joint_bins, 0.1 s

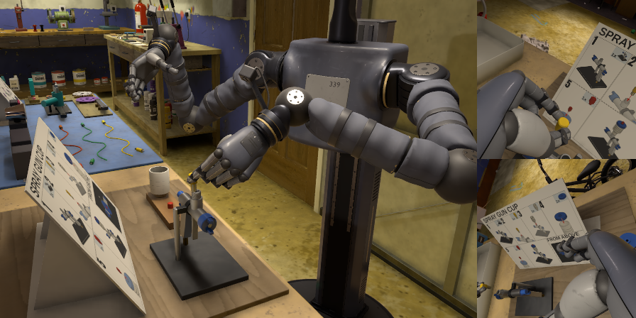R joints 9 51 46 130 90 -94 92, 404 -336 1114, 35 87 -34, 81 -46 -36, 96, tips 15 -12 123, 21 106 124, 4 106 125, -13 107 122, -28 104 102. L joints 71 32 -66 112 33 -72 118, 601 3 1009, 31 -70 -64, -91 -41 1, 3, tips 16 -34 124, 16 -59 125, 6 -46 63, -10 -43 56, -22 -42 51. Torso joints 615. Base. Camera 1115 513 1311, -73 -59 -35, -63 78 1

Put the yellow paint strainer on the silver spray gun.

128 128 128 128 128 128 128 255 128 128 128 128 128 128 128 128 128 128 128 128 128 128 128 128 128 128 128 128 128 128 0 128 128 128 128 128 128 128 128 128 128 128 128 128 128 128 128 128 128 128
